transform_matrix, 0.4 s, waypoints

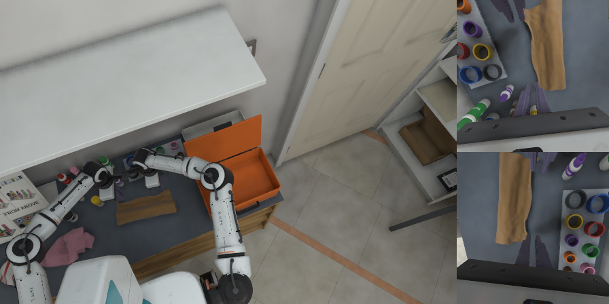R 536 -104 57, -6 0 -100, 99 -16 -6, 12. L 552 65 57, -6 1 -100, -99 16 6, 12. Base. Camera 63 -234 1281, 38 -15 -91, -38 -93 -1
right matrix: 0.158 0.986 -0.056 0.536 0.987 -0.158 0.003 -0.104 -0.006 -0.056 -0.998 0.057; gripper: 0.012
left matrix: -0.159 -0.986 -0.057 0.552 -0.987 0.159 0.007 0.065 0.002 0.057 -0.998 0.057; gripper: 0.012
base: 0.000 0.000 0.000

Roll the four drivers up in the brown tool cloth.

right matrix: 0.158 0.986 -0.046 0.529 0.987 -0.158 0.009 -0.106 0.001 -0.047 -0.999 0.060; gripper: 0.023
left matrix: -0.160 -0.986 -0.050 0.545 -0.987 0.160 0.004 0.069 0.004 0.050 -0.999 0.059; gripper: 0.023
